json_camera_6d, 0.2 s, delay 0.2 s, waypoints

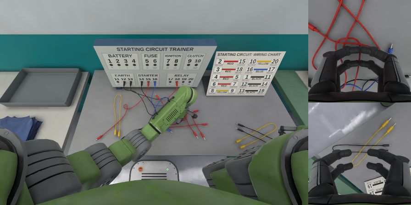R 640 182 606, 3 44 90, -88 -42 24, 33, tips 19 -24 131, 18 24 131, -18 24 131, -18 -24 131. L 155 96 792, 3 51 86, -62 68 -39, 0, tips 19 7 132, 18 -6 132, -18 -7 130, -18 6 130. Base. Head 0 60. Camera 1592, 0 -50 -87
{"right": {"position": [0.640, 0.182, 0.606], "rotation": [-0.480, 0.793, -0.376, -0.877, -0.418, 0.239], "gripper": 0.033, "thumb": [0.019, -0.024, 0.131], "index": [0.018, 0.024, 0.131], "middle": [-0.018, 0.024, 0.131], "ring": [-0.018, -0.024, 0.131]}, "left": {"position": [0.155, 0.096, 0.792], "rotation": [0.782, 0.522, -0.341, -0.623, 0.681, -0.385], "gripper": 0.000, "thumb": [0.019, 0.007, 0.132], "index": [0.018, -0.006, 0.132], "middle": [-0.018, -0.007, 0.130], "ring": [-0.018, 0.006, 0.130]}, "base": [0.000, 0.000, 0.000], "head": [0.001, 1.047]}

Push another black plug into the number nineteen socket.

{"right": {"position": [0.640, 0.181, 0.606], "rotation": [-0.479, 0.793, -0.378, -0.877, -0.416, 0.239], "gripper": 0.032, "thumb": [0.019, -0.024, 0.131], "index": [0.018, 0.024, 0.131], "middle": [-0.018, 0.024, 0.131], "ring": [-0.018, -0.024, 0.130]}, "left": {"position": [0.184, 0.127, 0.780], "rotation": [0.742, 0.556, -0.374, -0.669, 0.646, -0.367], "gripper": 0.000, "thumb": [0.019, -0.012, 0.115], "index": [0.018, 0.022, 0.107], "middle": [-0.018, 0.019, 0.109], "ring": [-0.018, -0.020, 0.108]}, "base": [0.000, 0.000, 0.000], "head": [0.010, 1.040]}
